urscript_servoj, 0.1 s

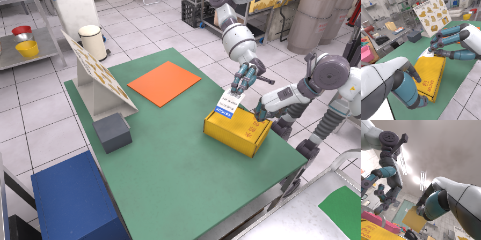R joints 52 56 -92 124 94 64 -55, 540 -70 179, 87 42 -26, 24 10 96, 0, tips 22 50 153, 30 66 154, 6 65 154. L joints 55 49 -59 131 48 -75 52, 497 60 134, -20 -14 -97, -91 40 13, 29, tips 21 -24 154, 22 -93 155, 9 -54 93. Torso joints 543. Base. Camera 1068 398 731, -35 -60 -72, -86 52 -1
servoj([0.9127, 0.9837, -1.6056, 2.1677, 1.6394, 1.1182, -0.9545]) # right
rq_move(255) # right
set_thumb([0.022, 0.050, 0.153]) # right
set_index([0.030, 0.066, 0.154]) # right
set_middle([0.006, 0.065, 0.154]) # right
servoj([0.9675, 0.8581, -1.0320, 2.2783, 0.8409, -1.3015, 0.9000]) # left
rq_move(192) # left
set_thumb([0.021, -0.024, 0.154]) # left
set_index([0.022, -0.093, 0.155]) # left
set_middle([0.009, -0.054, 0.093]) # left
set_torso([0.543])
set_base([0.000, 0.000, 0.0000])

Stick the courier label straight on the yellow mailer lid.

servoj([0.9021, 0.9638, -1.6081, 2.1630, 1.6360, 1.1217, -0.9681]) # right
set_thumb([0.023, 0.057, 0.150]) # right
set_index([0.030, 0.060, 0.152]) # right
set_middle([0.006, 0.063, 0.153]) # right
servoj([0.9666, 0.8577, -1.0325, 2.2782, 0.8405, -1.3009, 0.9006]) # left
set_index([0.021, -0.092, 0.155]) # left
set_base([0.000, 0.000, 0.0001])
